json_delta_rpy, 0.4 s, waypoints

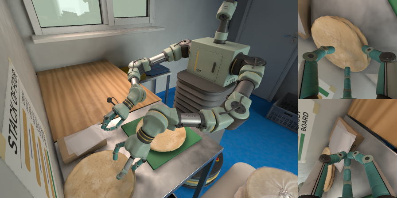R 727 -99 37, 88 6 -47, -47 -3 -88, 1, tips 0 -10 146, 7 4 145, -6 4 145. L 764 151 55, 52 -16 -84, -80 26 -54, 76, tips 0 49 147, 38 -22 146, -38 -22 147. Base. Camera 903 467 583, -52 -65 -55, -79 61 3

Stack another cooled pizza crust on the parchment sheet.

{"right": {"position": {"x": -1.8, "y": 1.0, "z": 16.4}, "rotation": {"roll": -0.1, "pitch": 0.0, "yaw": -0.2}, "grip": 0.00, "thumb": {"thumb_x": 0.0, "thumb_y": 2.3, "thumb_z": -1.1}, "index": {"index_x": -2.9, "index_y": -2.0, "index_z": -1.6}, "middle": {"middle_x": 2.3, "middle_y": -1.7, "middle_z": -1.2}}, "left": {"position": {"x": -0.2, "y": 1.4, "z": 21.6}, "rotation": {"roll": -6.7, "pitch": -19.2, "yaw": 1.0}, "grip": 0.43, "thumb": {"thumb_x": 0.0, "thumb_y": -10.3, "thumb_z": -1.2}, "index": {"index_x": -0.1, "index_y": 0.2, "index_z": 0.3}, "middle": {"middle_x": 0.0, "middle_y": 0.1, "middle_z": 0.1}}, "base": {"forward": 0.1, "left": -0.3, "turn_left": 0.0}}
